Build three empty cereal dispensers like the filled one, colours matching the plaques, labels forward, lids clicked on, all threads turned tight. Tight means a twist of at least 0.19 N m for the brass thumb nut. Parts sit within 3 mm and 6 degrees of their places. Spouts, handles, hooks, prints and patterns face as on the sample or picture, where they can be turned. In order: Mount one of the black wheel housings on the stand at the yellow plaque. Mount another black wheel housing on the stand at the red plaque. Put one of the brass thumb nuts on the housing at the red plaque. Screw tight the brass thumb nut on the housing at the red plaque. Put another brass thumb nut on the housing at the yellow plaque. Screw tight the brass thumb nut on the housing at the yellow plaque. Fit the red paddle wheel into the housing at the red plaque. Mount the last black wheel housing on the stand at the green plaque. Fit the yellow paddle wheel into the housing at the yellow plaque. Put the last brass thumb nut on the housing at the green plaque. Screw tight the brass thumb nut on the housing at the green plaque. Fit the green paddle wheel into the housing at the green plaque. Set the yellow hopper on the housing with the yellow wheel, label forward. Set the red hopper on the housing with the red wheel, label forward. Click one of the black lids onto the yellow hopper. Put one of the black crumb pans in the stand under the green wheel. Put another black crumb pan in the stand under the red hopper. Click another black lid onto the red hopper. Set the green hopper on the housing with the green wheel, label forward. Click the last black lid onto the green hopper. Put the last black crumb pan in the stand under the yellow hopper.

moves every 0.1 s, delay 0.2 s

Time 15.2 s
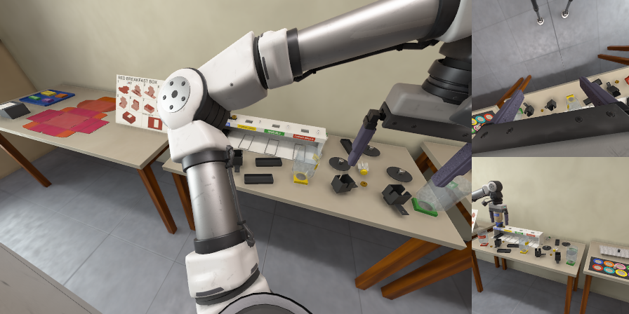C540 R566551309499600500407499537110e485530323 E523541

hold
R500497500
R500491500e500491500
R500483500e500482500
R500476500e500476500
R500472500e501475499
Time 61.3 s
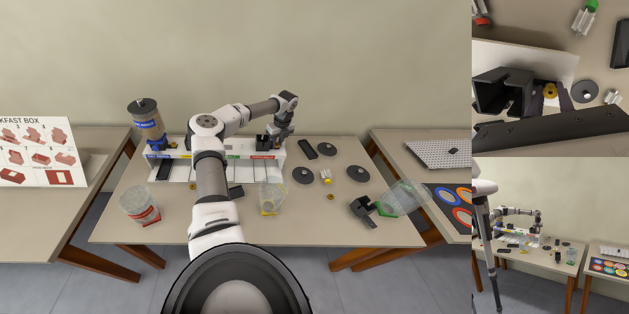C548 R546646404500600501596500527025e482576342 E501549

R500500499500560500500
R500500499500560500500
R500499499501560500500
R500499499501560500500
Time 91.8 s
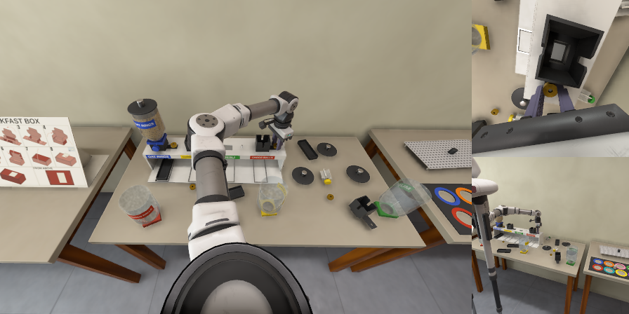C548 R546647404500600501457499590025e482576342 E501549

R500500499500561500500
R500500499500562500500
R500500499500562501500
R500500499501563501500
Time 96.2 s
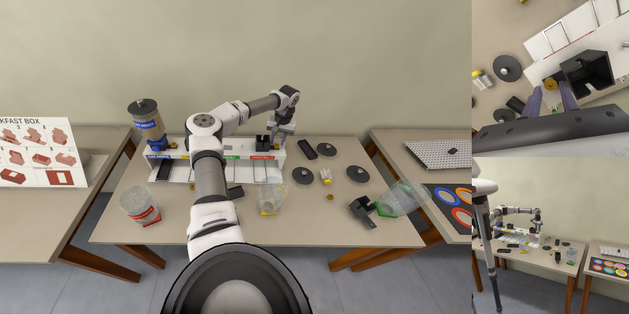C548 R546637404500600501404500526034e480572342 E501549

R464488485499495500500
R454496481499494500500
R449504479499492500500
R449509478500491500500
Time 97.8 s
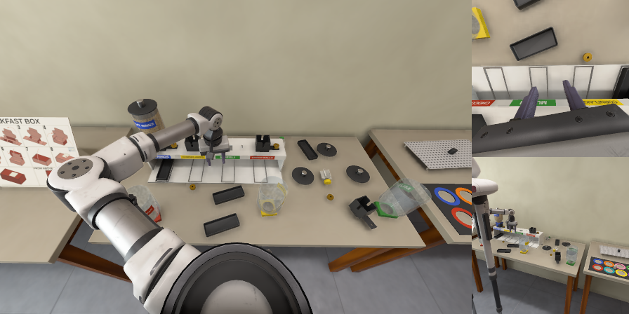C548 R476648377500600501403500477049e426575303 E501549

R457530488500493501500
R463530489500495501500
R474525492500497500500
R482519494500498500500
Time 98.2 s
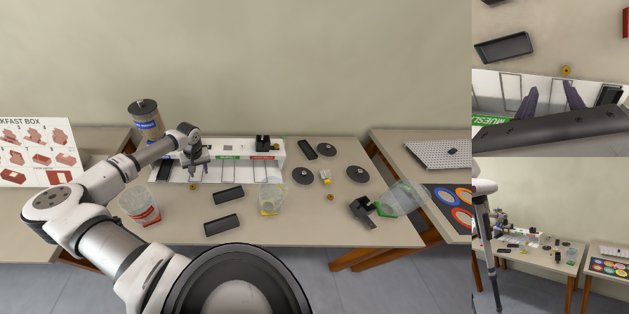C548 R457659371500600501406500465049e420582291 E501549

R491511497
R497504499
hold
hold
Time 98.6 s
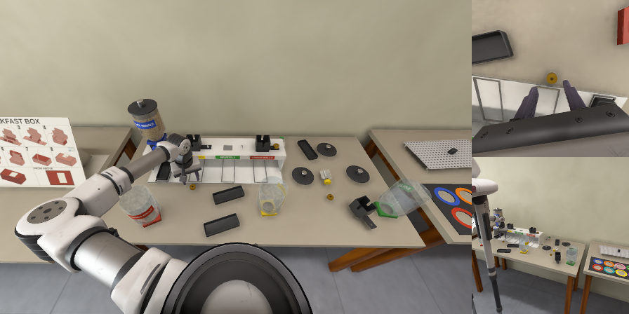C548 R449667368500600501408500462049e418585287 E501549

R499509500
R498519500
R499526500
R500527499
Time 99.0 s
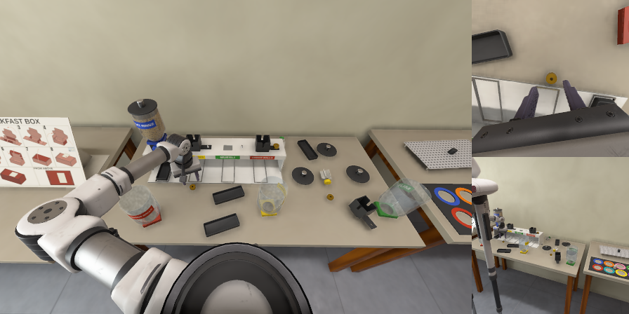C548 R449668368499600501408500462049e418586287 E501549

R500523500
R500518500
R500509500
hold
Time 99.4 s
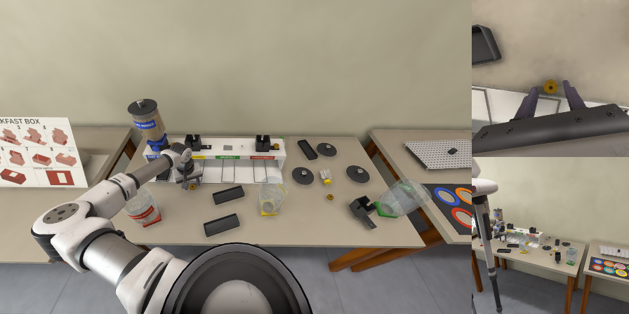C548 R448679368499600501408500462049e419591288 E501549

hold
R500500500500500500468
hold
hold
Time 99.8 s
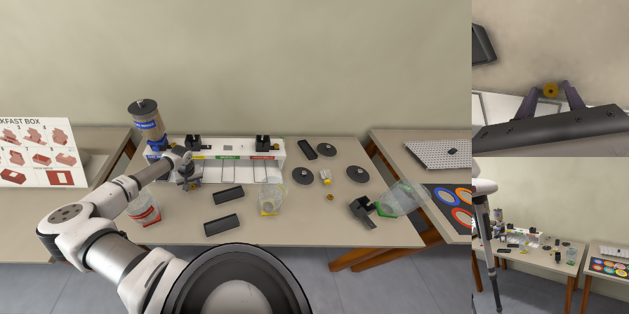C548 R448681368499600501408500462049e420592288 E501549

hold
hold
hold
hold
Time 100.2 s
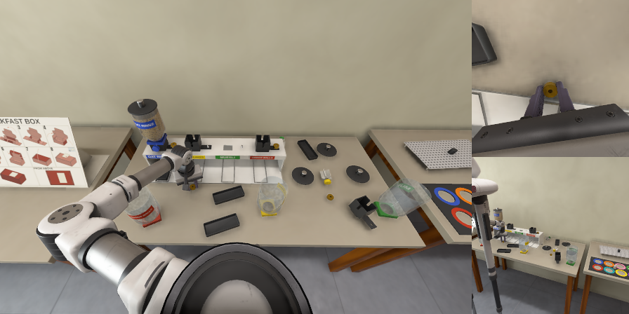C548 R448681368499600501408500462025e420592288 E501549

hold
R500489500
R500478500500499500500
R501466502500494500500
R504460504499488500500e498483501
R508457509499484500500e500482505
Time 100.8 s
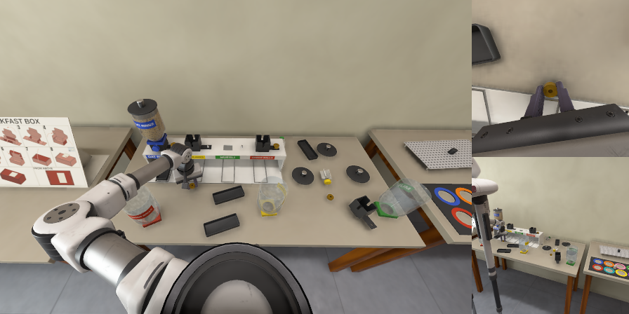C548 R448677368499600501408500461025e419590288 E501549

R514457513500482500500e503482511
R518460518500481500500e507484518
R521463522500481500500
R522467525500480499500
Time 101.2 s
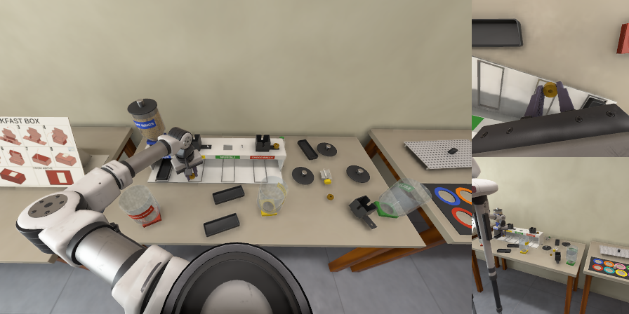C548 R453658372499600501420499441025e420580291 E501549

R523469528500480499500
R522472531500480500500
R521475534500481500500
R516479536500481500500
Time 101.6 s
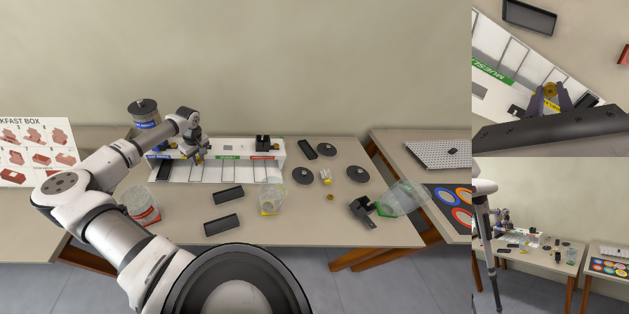C548 R461646381500600500437500423025e424576299 E501549

R510484536500481500500
R502492531500481500500
R496501525501481500500
R495508518501482500500
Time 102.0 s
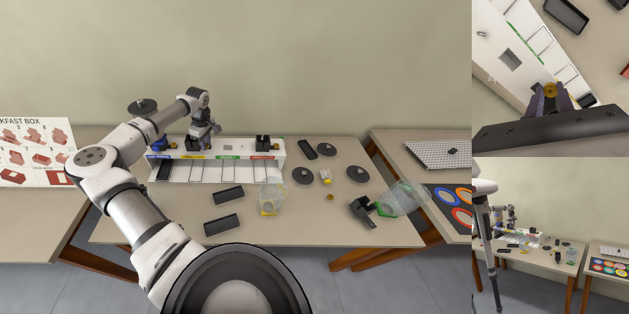C548 R467637395500600500460500408025e433573312 E501549

R499511512501480500500
R501508506500467500500
R502503502500452500500
R500500500500443500500
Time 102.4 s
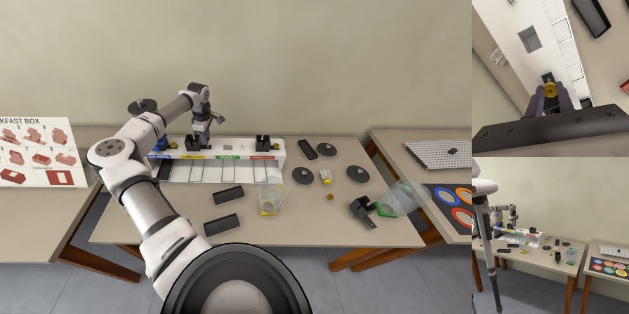C548 R466639404500600501491501400025e439574318 E501549

R500500500500441500500
R499500500500441500500
R500499500500441500500
R500499500500441499500
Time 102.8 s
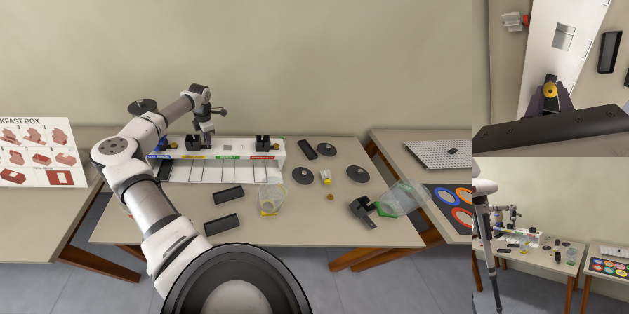C548 R467640404499600501565501424025e439573319 E501549

R500500500500441499500
R500500500500440500500
R500500500500440500500
R500500500500441500500e500500500
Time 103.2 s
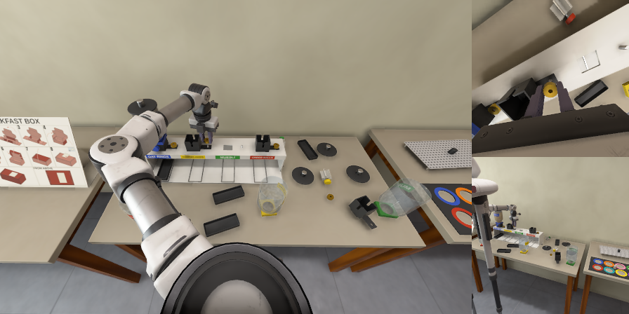C548 R466640404500600501600500496025e439572319 E501549

R500500499500441500500
R500500500500441500500
R500500500500441500500
R500500500500441499500
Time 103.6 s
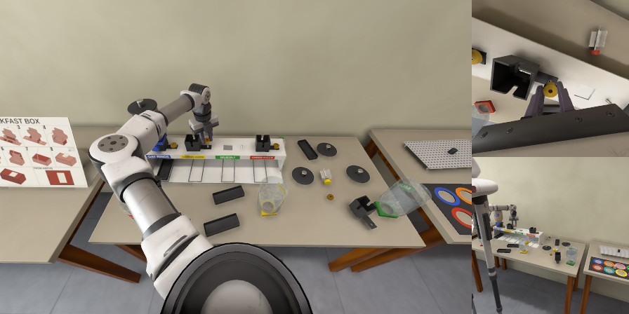C548 R467640404499600501577500564025e439572319 E501549

R500500500500441499500
R500499500500440500500
R500499500500440500500
R500500500500441500500
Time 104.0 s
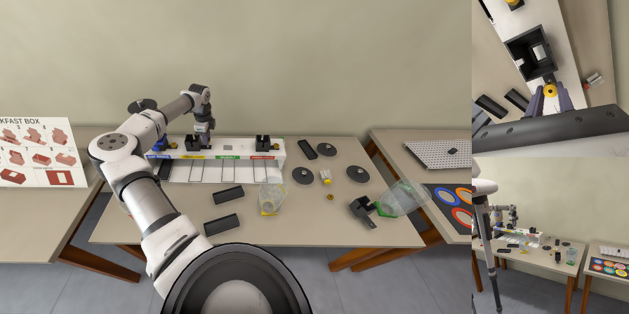C548 R467640404500600501504499600025e439571319 E501549

R500500500500445499500
R500500500500464500500
R500500500500485500500
hold
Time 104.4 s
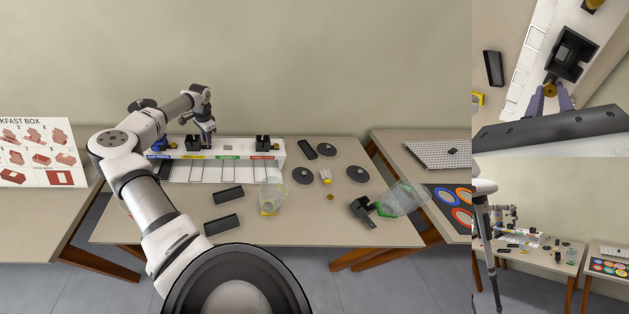C548 R467640404499600501430499571025e439569319 E501549

hold
R499506499500498500500
R498511497500497500500e497508498
R499512498500497500500e498509499
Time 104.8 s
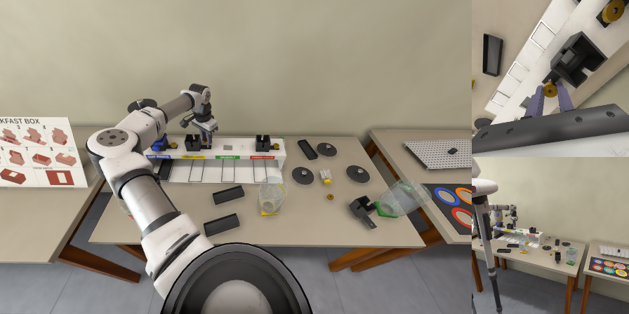C548 R467640404499600501421499561025e439569319 E501549

R501508500
R502505502
R502505501
R501507500
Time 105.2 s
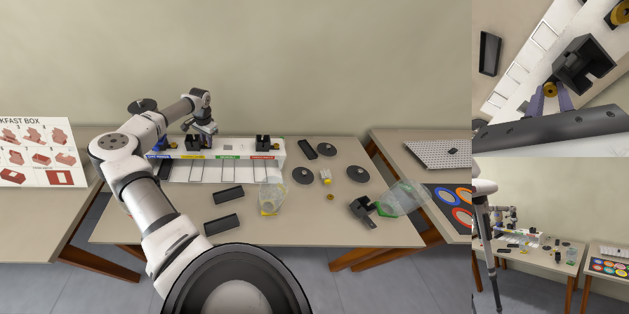C548 R466643404499600501419499558025e439571319 E501549

R500509500
hold
R501506500
hold
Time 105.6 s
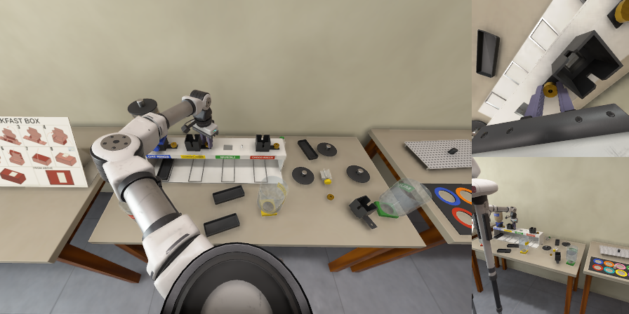C548 R466645404499600501419499558025e440572320 E501549

hold
R501506500500524500500
R501506500500547500500
R501506500500559500500
R501506500500560500500
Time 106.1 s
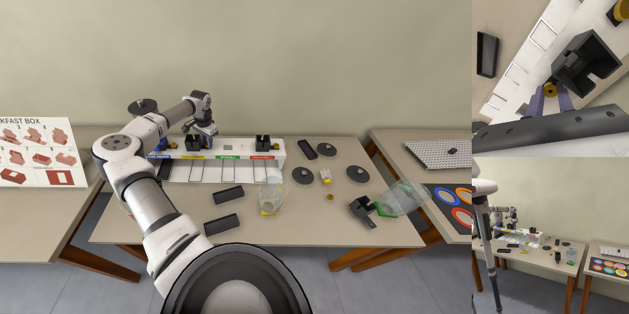C548 R466645404499600501425499566025e439572319 E501549

R501506500500560500500
R501506500500560501500
R501505500500560501500
R501505499500561501500
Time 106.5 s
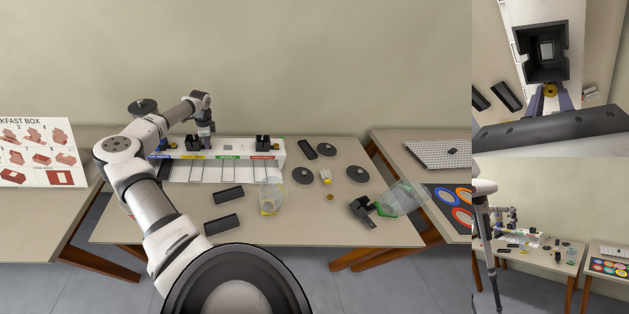C548 R466645404500600501498499600025e439574319 E501549

R501505499500561500500
R501505499500560500500
R501505499500560501500
R501505499500560501500
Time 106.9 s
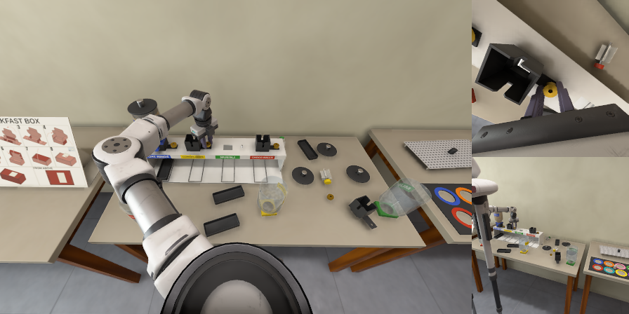C548 R466645404500600501580500560025e439574319 E501549

R501505499500561500500
R501505499500561501500
R501505499500560501500
R501505499500560501500
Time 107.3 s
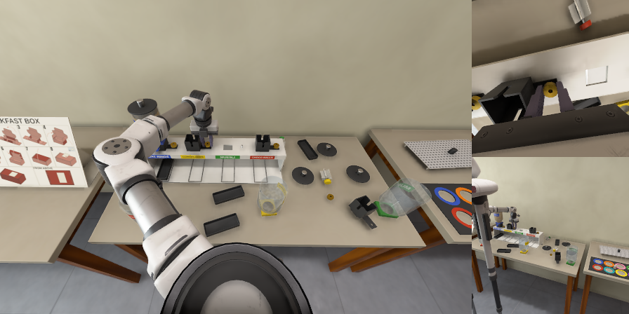C548 R466646404500600501600500491025e439575319 E501549

R500505499500560501500
R500505499500560501500
R500505499500560501500
R500505499501561501490
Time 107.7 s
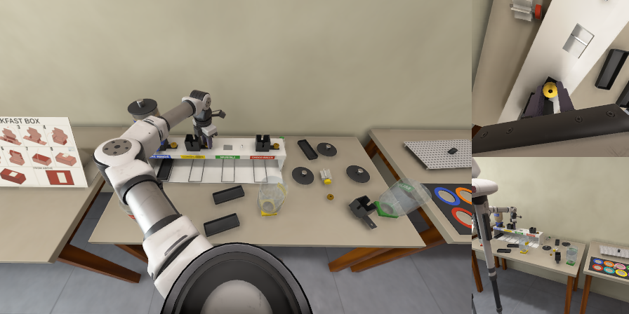C548 R467646404500600501552501414025e439576319 E501549

R500505499501561501500
R500505500501560501500
R500505500500560501500
R500505500500560501500
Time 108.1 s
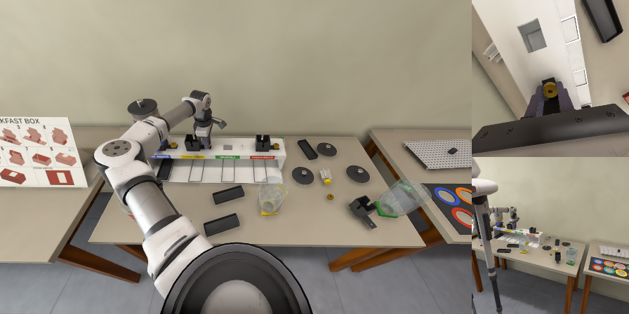C548 R467646404500600501481501402025e439576319 E501549

R500505500500561501500
R500505500501561501500
R500504500501560501500
R500505500500556501510
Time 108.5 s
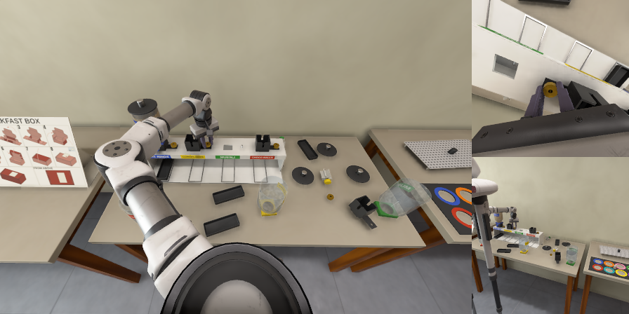C548 R467646404500600500414500448025e439577319 E501549

R501504500500537501509
hold
R501504500500503500500
hold
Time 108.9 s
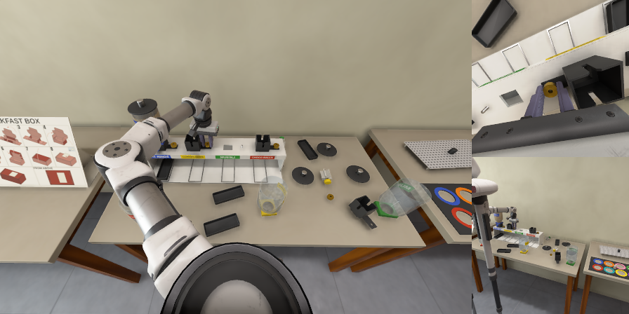C548 R466646404500600501402500518027e439577319 E501549

hold
hold
hold
hold
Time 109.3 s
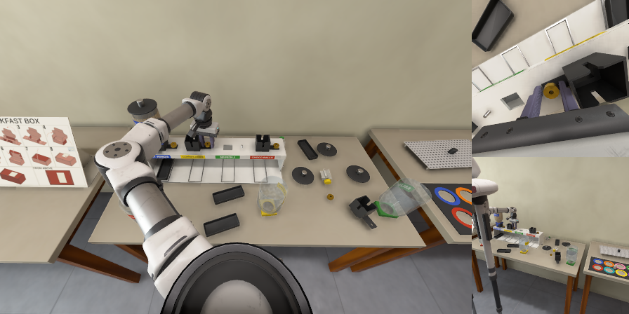C548 R467647404500600501402500520034e439577319 E501549

hold
R500500500500477500500
R500500500500454500500e500502500
R500500500500442500500
R499500500500441500500
R499501500500440500500
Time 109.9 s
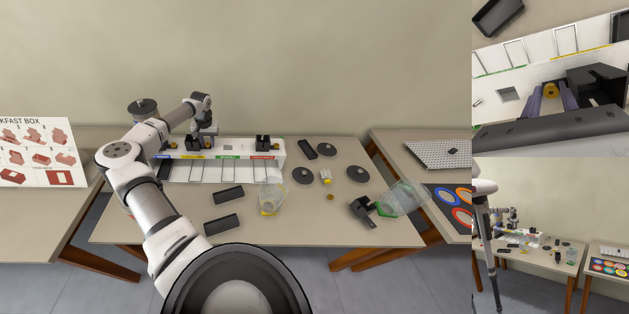C548 R467647404500600501401500490034e439577319 E501549

R500501500500440499500
R500500500500440499500
R500499500500441499500
R500500500500441500500
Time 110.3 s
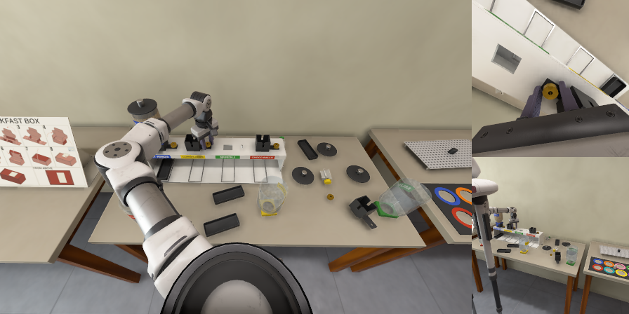C548 R467647404500600501450500414034e439577319 E501549

R500500500500441500500
R500500500500440499500
R500500500500440499500
R500500500500440500500e499501500
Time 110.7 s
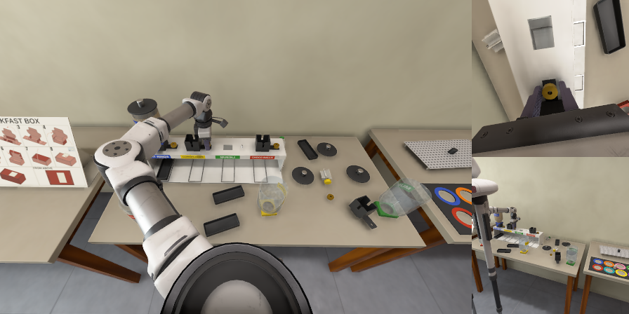C548 R467647404499600501530501405034e439576319 E501549

R500500500500441500500
R500500500500441499500
R500500500500441499500
R500500500500440500500
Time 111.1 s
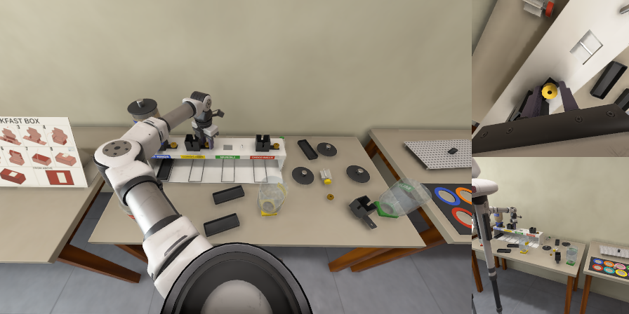C548 R467647404499600501586501450034e439576319 E501549

R500500500500440500500
R500500500500441499500
R500500500500441499500
R500500500500440499500
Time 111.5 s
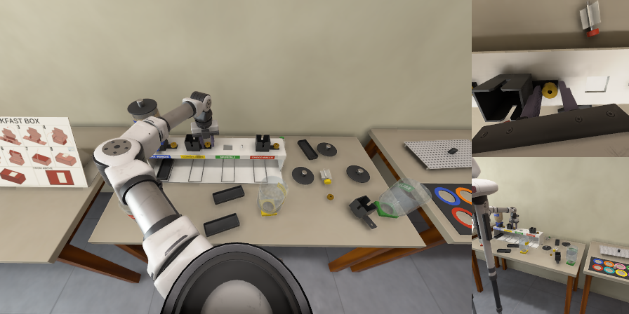C548 R467647404499600501595500531034e439575319 E501549

R500500500500440500500
R500500500499441500500
R500500500499441499500
R500500500500440499500e499501499
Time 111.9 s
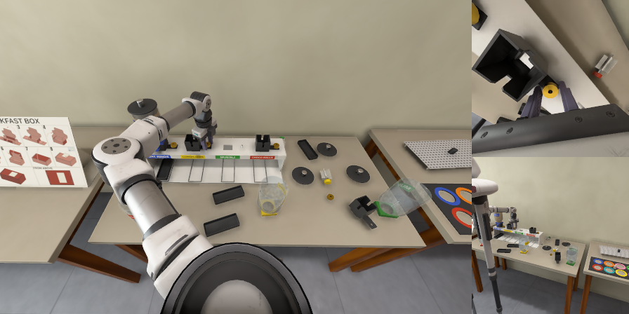C548 R467647404499600501531499595034e439574319 E501549

R500500500500440500500
R500500500500441500500
R500501500500445500500
R500500500500464500500
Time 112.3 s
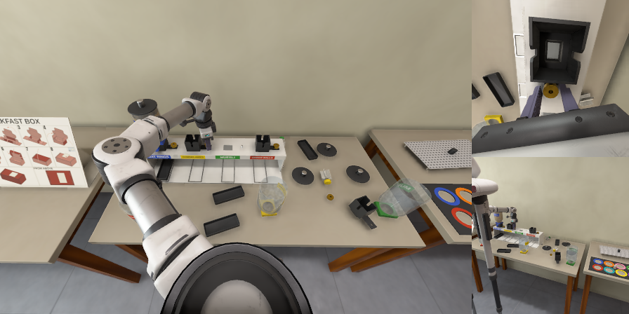C548 R467647404500600501450499587034e439574319 E501549

R500500500500485500500
hold
R500500500500500499483
hold
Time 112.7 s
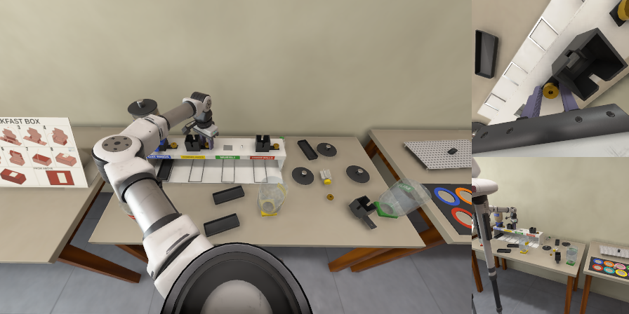C548 R467647404499600501419499559034e439573319 E501549

R500500500
hold
hold
hold
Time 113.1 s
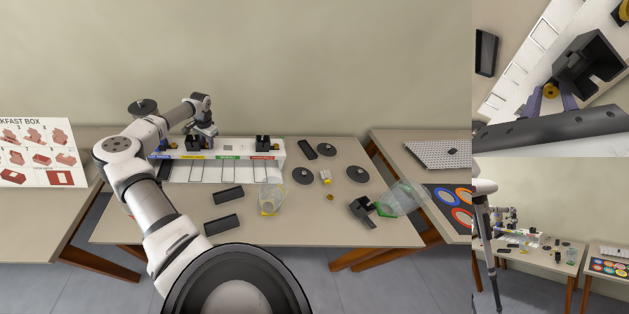C548 R466647404500600501419499558034e439573319 E501549

hold
hold
R501500500500523501500
R501500500500547501500
R501500500500559501500
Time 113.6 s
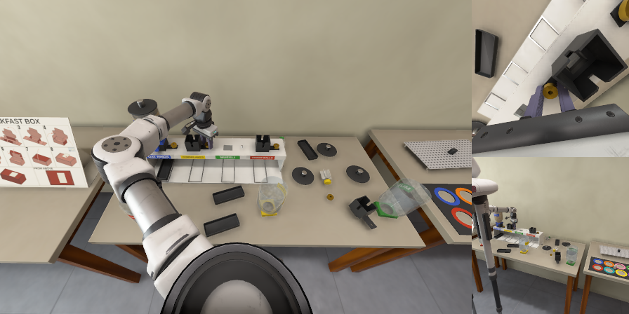C548 R466647404500600501425499566027e439573319 E501549

R501500500500560501500
R501500500500560501500
R501500500501560501500
R501500499501560501500
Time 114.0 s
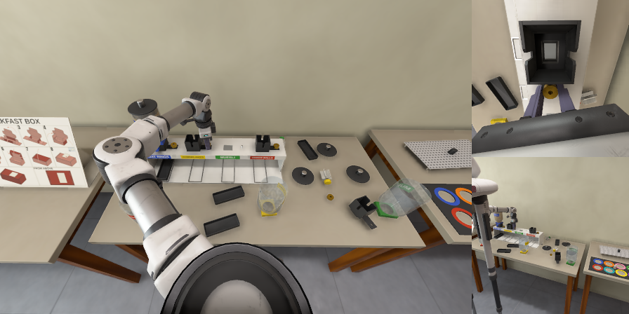C548 R466647404500600500498500600026e439574319 E501549

R501500499501560501500
R501500499501560500500
R501500499501560500500
R501500499501560500500
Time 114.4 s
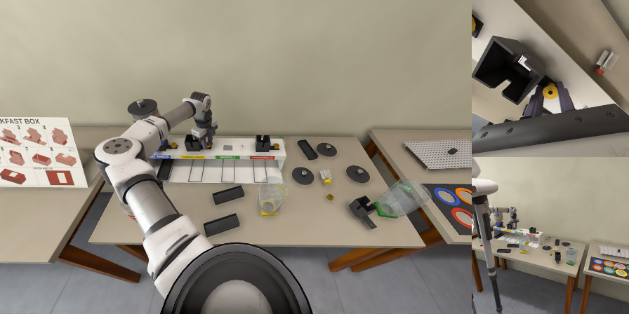C548 R466647404499600500565500576026e439575319 E501549

R501500499500561500500
R501500499500561500500
R501500499500560500500
R501499499500560500500
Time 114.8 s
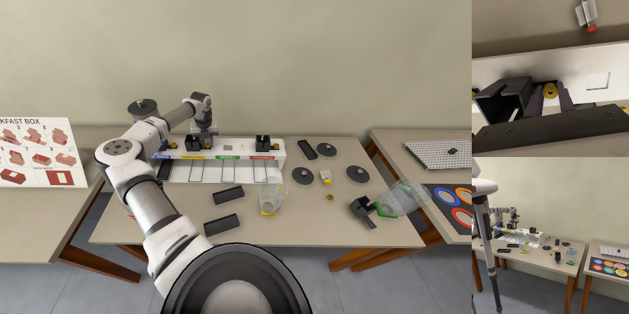C548 R466647404500600501600500501026e439576319 E501549

R501499499501560500500
R500499499501560501500
R500499499501560501500
R500499499501560501500
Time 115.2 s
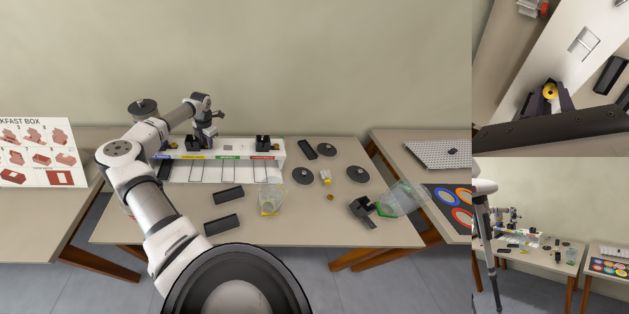C548 R467647404500600501560500420026e439576319 E501549

R500499499501560501500
R500499500501560501500
R500499500501560501500e499504498
R500499500501560501500
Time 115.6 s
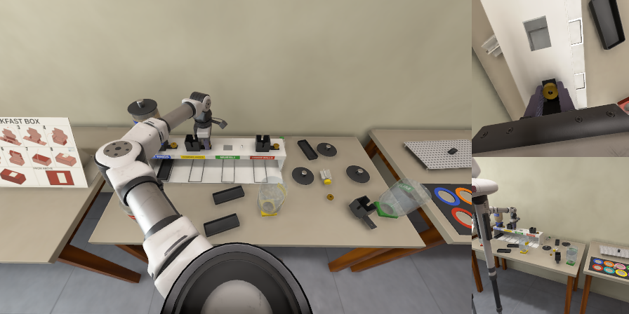C548 R467647404500600500491500400026e439577319 E501549

R501499500501560501500
R501499500501560500500
R501499500501560500500
R500499500501559500500
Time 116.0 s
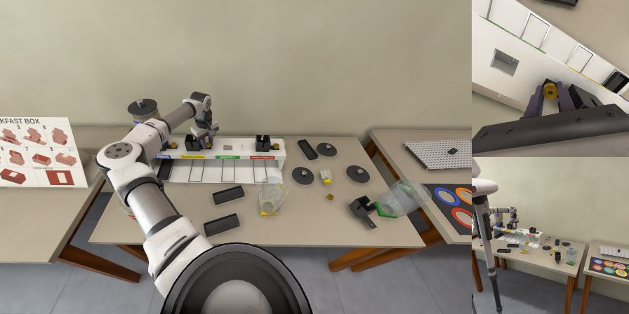C548 R467647404500600500414500449026e439578319 E501549

R501499500501556500510
R501499500501536500508
R501499500501515500500
hold
